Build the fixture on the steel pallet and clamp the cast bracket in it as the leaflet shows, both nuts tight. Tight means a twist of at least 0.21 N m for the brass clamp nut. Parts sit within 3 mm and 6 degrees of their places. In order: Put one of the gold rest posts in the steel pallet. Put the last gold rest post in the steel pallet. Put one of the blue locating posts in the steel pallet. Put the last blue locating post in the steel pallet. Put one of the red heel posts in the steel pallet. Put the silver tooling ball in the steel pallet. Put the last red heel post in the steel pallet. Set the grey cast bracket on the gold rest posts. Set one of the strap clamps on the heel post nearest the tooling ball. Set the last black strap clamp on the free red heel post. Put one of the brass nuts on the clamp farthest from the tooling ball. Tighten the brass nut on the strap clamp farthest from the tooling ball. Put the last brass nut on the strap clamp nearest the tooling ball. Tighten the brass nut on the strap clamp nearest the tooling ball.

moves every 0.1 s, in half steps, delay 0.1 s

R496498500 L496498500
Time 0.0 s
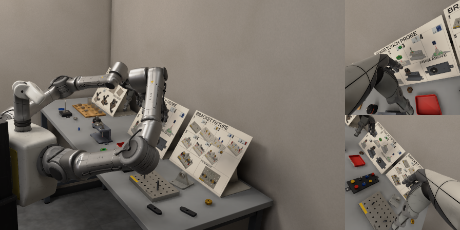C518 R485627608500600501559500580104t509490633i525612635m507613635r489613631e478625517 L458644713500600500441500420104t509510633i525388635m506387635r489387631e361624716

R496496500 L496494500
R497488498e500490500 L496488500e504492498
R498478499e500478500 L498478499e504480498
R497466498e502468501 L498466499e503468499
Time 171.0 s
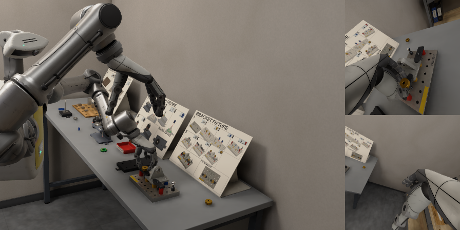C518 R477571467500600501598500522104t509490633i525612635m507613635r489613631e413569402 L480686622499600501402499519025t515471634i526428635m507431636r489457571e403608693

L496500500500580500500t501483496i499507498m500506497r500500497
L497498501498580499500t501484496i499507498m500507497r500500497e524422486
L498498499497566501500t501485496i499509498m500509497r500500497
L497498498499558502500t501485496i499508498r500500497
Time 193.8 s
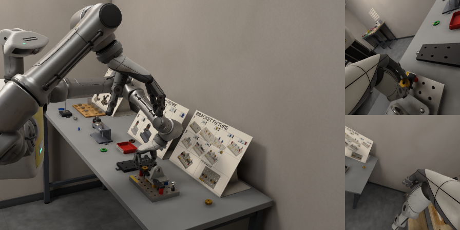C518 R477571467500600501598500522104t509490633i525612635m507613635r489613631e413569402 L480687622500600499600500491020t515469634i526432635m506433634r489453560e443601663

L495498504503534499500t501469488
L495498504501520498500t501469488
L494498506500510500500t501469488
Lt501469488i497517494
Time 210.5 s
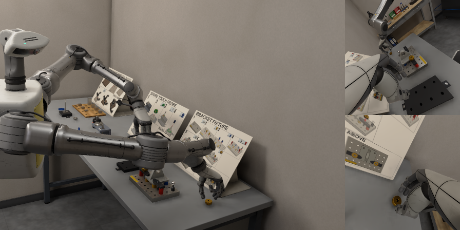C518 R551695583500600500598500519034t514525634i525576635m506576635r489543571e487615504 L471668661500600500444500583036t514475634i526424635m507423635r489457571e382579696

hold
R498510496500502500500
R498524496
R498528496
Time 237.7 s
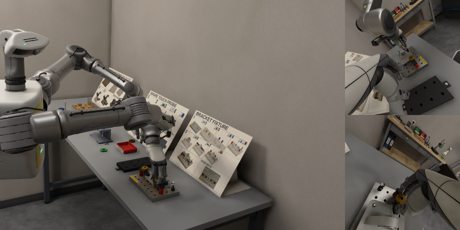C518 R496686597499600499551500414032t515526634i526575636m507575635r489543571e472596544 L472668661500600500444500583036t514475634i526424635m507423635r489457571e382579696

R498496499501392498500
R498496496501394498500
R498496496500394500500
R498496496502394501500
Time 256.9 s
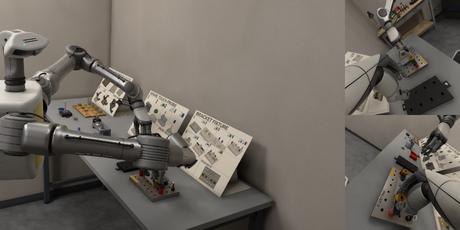C518 R496687597500600501462499593021t515532634i526568635m507570635r489547560e489612495 L472668661500600500444500583036t514475634i526424635m507423635r489457571e382580696

Rt503533487
Rt503533487
Rt503533487
Rt502527490i497491497m500488495
Rt501520494i498495498m500491497
Rt500514496i498497499m500494498
Rt500511497i498499499m499496498
Rt500509498i499499500m499497499
Rt500507498i499499500r500499501
R496498500498502499500t500506499m500498500r500499502
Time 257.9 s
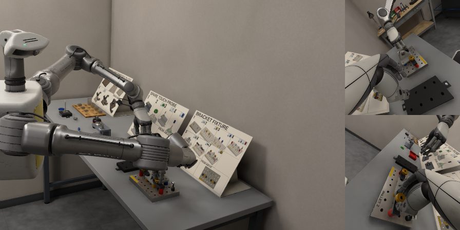C518 R496687597499600501463499593023t515531635i525571635m507570635r489547560e489612495 L472668661500600500444500583036t514475634i526424635m507423635r489457571e382580696

Rt500505499i500499500r500499503
R497498498t499505499r500499503
R498498496500500500500t500505499m500499499r500499503
Rt500505499r500499503
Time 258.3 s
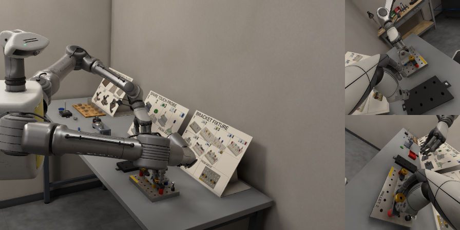C518 R496687597500600501464499593024t515530635i526571635m507570636r489545564e489611495 L472668661500600500444500583036t514475634i526424635m507423635r489457571e382580696

Rt500505499
R497498498t500505499
R497498498500500500500
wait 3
Rt500504499i500500499r500500501
Rt500501500i499500500m500499500
Rt500499500i500500501m500501500r500500499
Ri500501500r500500499
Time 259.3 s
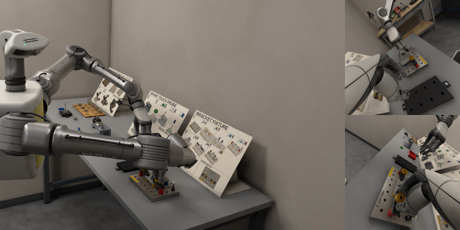C518 R496687597499600501464499593026t515529635i525572636m507570636r489544567e489611494 L472668661500600500444500583036t514475634i526424635m507423635r489457571e382579696

Rt500499500m500501500
R499498497t500499500i500502500m500502500
Rt500497500i500503500m500504500
Rt499496499i500505500m500507499r500500502
Ri500503500m500507499r500499503
Ri500501500m500507499r500499504
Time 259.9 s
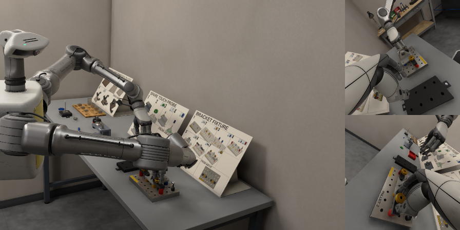C518 R496686597499600501464499593033t514525634i526576635m507574635r489544567e489611494 L472668661500600500444500583036t514475634i526424635m507423635r489457571e382580696

Rt500501500m500506500
Rt500501500m500506501r500500502
hold
Rr500500501
R496496502
R496482502498498499500m499506501
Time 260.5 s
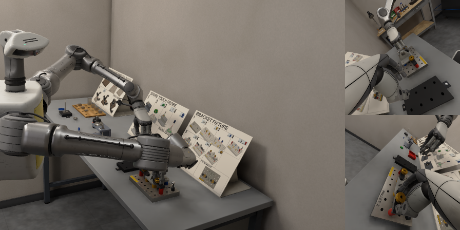C518 R497687596499600501464499593034t514525634i525576635m507576635r489543571e489612494 L472668661500600500444500583036t514475634i526424635m507423635r489457571e382580696

R494464503498494499500
R487444515498478499500m500504501
R479432529498460499500m500502501
R467436550498448499500m500501501
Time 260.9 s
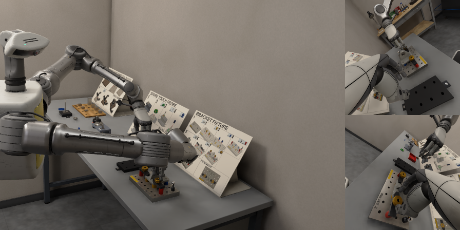C518 R495680598500600501458499591036t514525634i525576635m506579635r489543571e489608496 L471668661500600500444500583036t514475634i526424635m507423635r489457571e382580696

R456452567500442500500m500497500
R449474579500442500500m500496499
R448494578500444500500
R456522565498448499500
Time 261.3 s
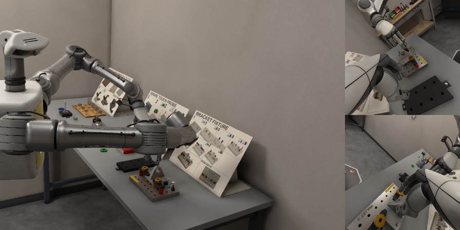C518 R487671611500600501426499568036t514525634i525576635m506578636r489543571e486607515 L472668661500600500444500583036t514475634i526424635m507423635r489457571e382580696

R466548547500456500500
R479562525500474500500
R490560506501490498500
R498546496
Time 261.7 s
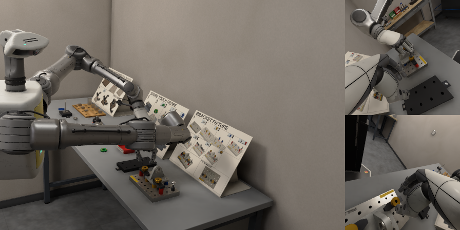C518 R480681622499600500409499542035t514525634i525576635m506577635r489543571e476617537 L471668661500600500444500583036t514475634i526424635m507423635r489457571e382579696

R499532495
R499514497
hold
hold
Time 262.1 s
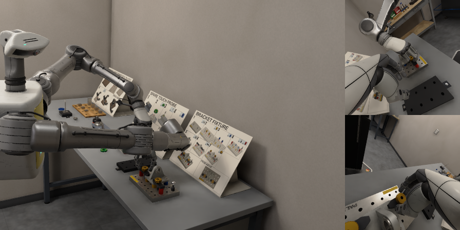C518 R480687622499600500409499542035t514525634i525576635m506577635r489543571e475620537 L472668661500600500444500583036t514475634i526424635m507423635r489457571e382579696

hold
Ri500499500m500499500
Rt501504500i500496500m500495500
Ri500496500
Rt501504500i500495500m501495500
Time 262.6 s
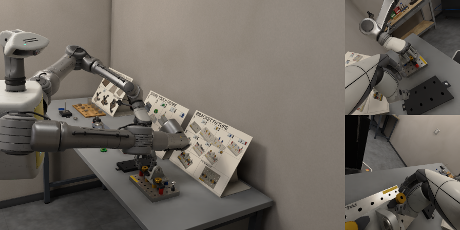C518 R480687622500600500409500542030t515527634i525574635m506574635r489543571e475620537 L472668661500600500444500583036t514475634i526424635m507423635r489457571e382579696

Rt501503500i500495500m501495500
Rt500503500i500495500m501500500
Rt500499500i500499500m500499500
Rt501511497i499495498m499494497r500500499
Rt502521494i498490497m499489496r500500497
Rt502519494
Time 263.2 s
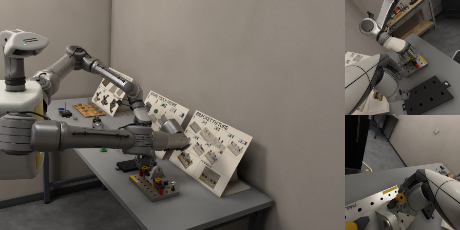C518 R480687622500600500409500542022t516532634i526570635m507570635r489543570e475620537 L472668661500600500444500583036t514475634i526424635m507423635r489457571e382579696

Rt501520494i498489497m500489496r500500497
R497498498500508500500t501519493r500500497
R497498498498516499500t501519494r500500497
R497498498498528499500t501520493m499490496r500500497
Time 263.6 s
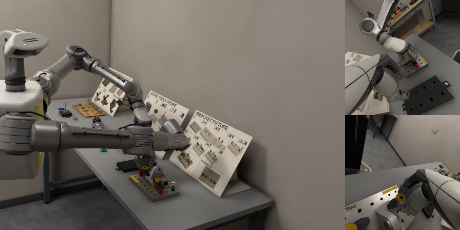C518 R480687622500600500411500545022t516532633i525570635m507570635r489544566e475620537 L472668661500600500444500583036t514475634i526424635m507423635r489457571e382579696

R497498498500536500500t501521493i499489496r500501497
R498498496503544499500t502525491i498487495m499489495r500501497
R497498498503548499500t502528490i498487496m500487495r500501497
R498496499502546501500t502529489i497487496
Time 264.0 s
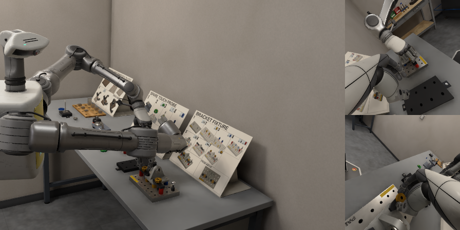C518 R480687622500600500429501570021t515531634i526568635m507570635r489545562e481617526 L472668661500600500444500583036t514475634i526424635m507423635r489457571e382579696

R498496499502540501500t502530489r500501498
R500498500500530500500t503530488m499486494r499502499
R502498501500518500500t502530488i498490496
R503498502501512498500t502530488m499485493
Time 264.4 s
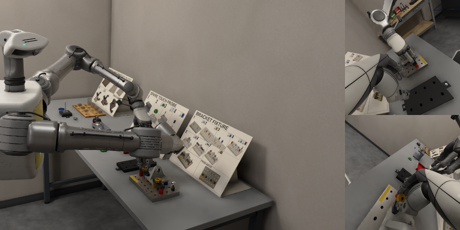C518 R479687622500600499445501583020t516532634i526566634m507570635r489546560e483615522 L471667661500600500444500583036t514475634i526424635m507423635r489457571e382580696

R503498502501510498500t502529488
R503496502501510498500t502529489
R503496502502508501500t502529489i497491497m498484494
R503498502502508501500t502529489
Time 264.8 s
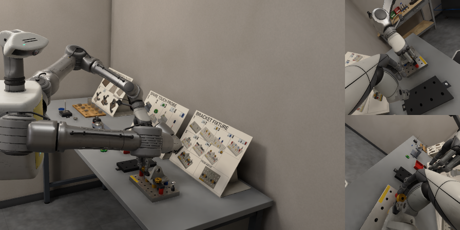C518 R479687622500600499449501586020t516532634i527565634m508571635r488547560e483614521 L471668661500600500444500583036t514475634i526424635m507423635r489457571e382580696

Rt502529488
R503496502501506498500t502529488
Rt502529488
R503498502501506498500t502529489
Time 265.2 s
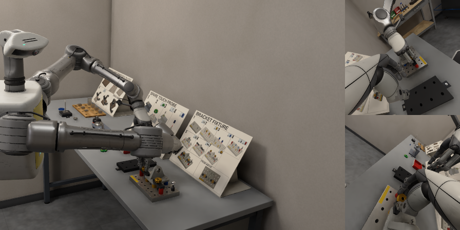C518 R479687622500600500452500588020t516532633i526565634m506571635r488547560e484614520 L471668661500600500444500583036t514475634i526424635m507423635r489457571e382580696

Rt502529489m500483493
Rt502529489
Rt502529488
Rt502529488i498492497
Rt502529488
R498498499500500500500t502529488
Rt502529489
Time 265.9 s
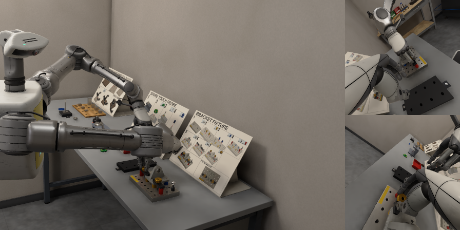C518 R479687622500600500453500588020t516532633i526565634m508571635r488547560e484613519 L471668661500600500444500583036t514475634i526424635m507423635r489457571e382580696

Rt502529489
Rt502529489
R497498498500500500500t502529489
Rt502529489m498483493
Rt502529489
Rt502529489
Rt502529489
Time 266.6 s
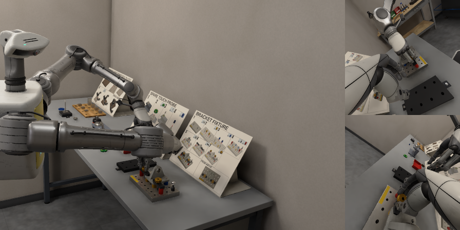C518 R479687622499600500453499588020t516532633i526565634m507571635r488547560e484613519 L472668661500600500444500583036t514475634i526424635m507423635r489457571e382580696

Rt502529489i498493498
Rt502529489
Rt502529489
Rt502529489
Rt501518494i499496498m499489496
Rt500503500i500499500m500498500
Rt500499500i500501500m500501500
hold
Rt500501499i500502500m500501500
Rt500500499m500501500
Rt500498500i500504500m500504500
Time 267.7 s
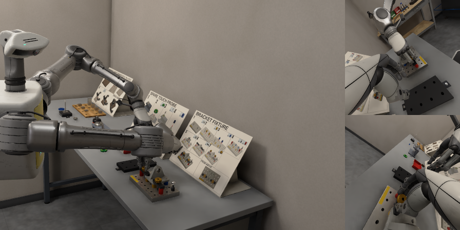C518 R479687622499600500453500588024t515529634i526567634m507573635r488547560e484613519 L472668661500600500444500583036t514475634i526424635m507423635r489457571e382579696

Rt499494500i500509500m500507500r500498504
Ri500509501m500505500r501497507
Rm500502500r501497507
R499490497t500499501m500499500r500499506
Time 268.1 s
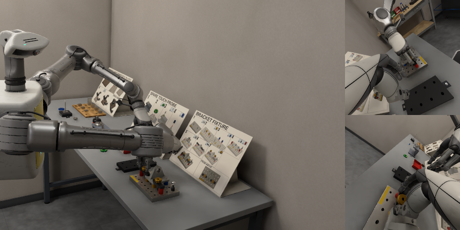C518 R479687622499600500453500588037t514524633i526576635m507579635r489544566e484613519 L472668661500600500444500583036t514475634i526424635m507423635r489457571e382579696

R503472499499502497500i500501500r500500504
R505450499499500497500
R502428497500488500500
R499412490500476500500r500500501
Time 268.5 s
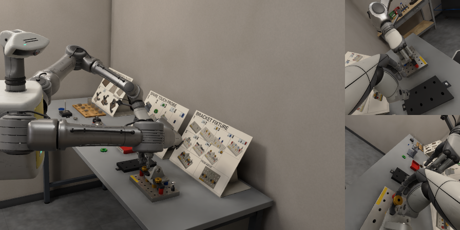C518 R480678622500600500451500587038t514523634i526577635m507578635r489544571e484607519 L472668661500600500444500583036t514475634i526424635m507423635r489457571e382579696

R495408476500468500500
R494412462499464502500
R493422445499462502500
R491434432499462502500
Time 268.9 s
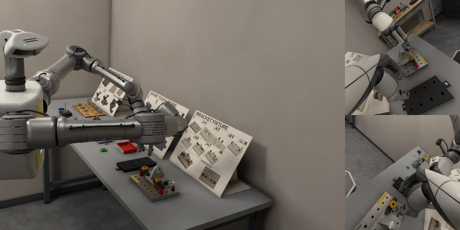C518 R479660615501600500431501572038t514523634i526577635m507578635r489544571e486599515 L472668661500600500444500583036t514475634i526424635m507423635r489457571e382579696

R489450422499462502500
R490466425499466502500
R491482439499476502500
R495492458499484502500
